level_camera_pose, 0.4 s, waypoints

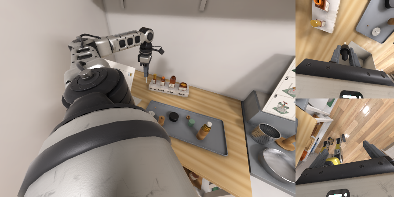R 338 152 -246, 0 100 0, 38 0 -93, 110. L -9 327 576, 0 100 -1, -19 -1 -98, 26. Base. Head 68 43. Camera 514, 0 69 73, 100 0 0
R585538189500600500538500407110 L498582394500600499481499402026 B500500500 E500500

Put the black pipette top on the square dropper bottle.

L495581402500600500525501403000
